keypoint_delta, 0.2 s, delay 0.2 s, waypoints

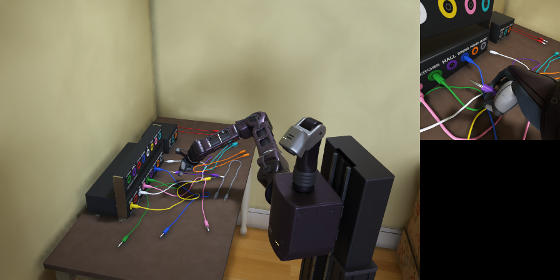R -127 994 1480, -44 88 -19, -4 19 98, 1, tips 15 31 89, 15 51 91, 6 38 52, -8 36 47, -18 35 43. Base. Camera 1054, 1 48 88, 100 -1 0

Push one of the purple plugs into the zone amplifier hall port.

R482506500491500521497498511t503516490i504483490m500499501r499500500l500499501 B501501500
